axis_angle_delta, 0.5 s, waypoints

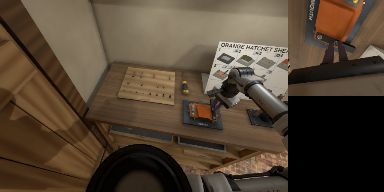R 579 -408 63, 1 0 -100, 94 33 1, 13. Base. Camera 244 -6 636, 61 -5 -79, -9 -100 0

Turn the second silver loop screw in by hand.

position: 0.0 -0.1 -1.2; rotation: -0.01 0.01 1.00 50.9; gripper: 0.0
base: 0.0 0.0 0.0
